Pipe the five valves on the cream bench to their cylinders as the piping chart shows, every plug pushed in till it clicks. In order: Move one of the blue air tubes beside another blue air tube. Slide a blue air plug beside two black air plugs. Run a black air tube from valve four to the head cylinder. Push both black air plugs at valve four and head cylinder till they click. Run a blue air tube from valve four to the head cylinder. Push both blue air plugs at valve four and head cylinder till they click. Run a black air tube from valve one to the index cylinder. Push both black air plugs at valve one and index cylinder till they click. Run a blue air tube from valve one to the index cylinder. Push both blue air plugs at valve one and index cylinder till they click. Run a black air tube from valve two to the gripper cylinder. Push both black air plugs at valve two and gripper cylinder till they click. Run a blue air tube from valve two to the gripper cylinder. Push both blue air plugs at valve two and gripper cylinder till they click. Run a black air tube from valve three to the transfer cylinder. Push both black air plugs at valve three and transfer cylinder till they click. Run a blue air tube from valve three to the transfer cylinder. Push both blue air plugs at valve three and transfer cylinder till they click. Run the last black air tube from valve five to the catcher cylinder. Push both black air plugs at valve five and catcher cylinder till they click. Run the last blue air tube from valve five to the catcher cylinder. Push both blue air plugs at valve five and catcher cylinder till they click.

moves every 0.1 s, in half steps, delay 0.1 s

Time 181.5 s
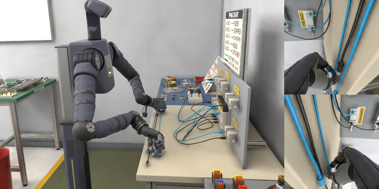C515 R510650540501564423600492495000t512536625i515558627m506543574r490540566l479539560e436609516 L525650697515564576401509512000t512463625i515440627m506456574r490460566l479461559e478599739

R498508499m500500497r500500497l501501497 L498510503i504520493m500500497r500500497
R497502501t504515495m500500497r500500497 L497502501m500500497r500500497l501499497
R498490503m500500497r500500497l500500498 L497490498m500500497r500500497
R499476506m500500497r500500497l500500498 L496478495
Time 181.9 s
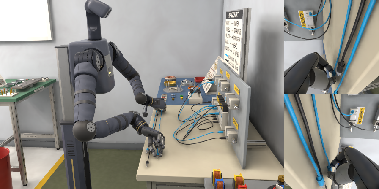C515 R510650540501564423600492495000t513538624i515559627m506543570r490540562l479540556e436609516 L525650697514563576401509512000t513462624i517441627m506456570r490460562l479461556e479598739

R500464507t503513496i503484494m500500497r500500497l500500498 L497466493t503485495m500500497r500500497l500500498
R499464509t502509497i502489496m500500497l500501498 L498464492t503489496i500514495m500500497l500500498
R499468509t501507498i501491497m500500497r500501498 L500468493t503493498i499510497m500500497r500499498l500500498
R501480506t501509497i501491497m500501498l500501499 L500482496t503492498m500499498l500499499
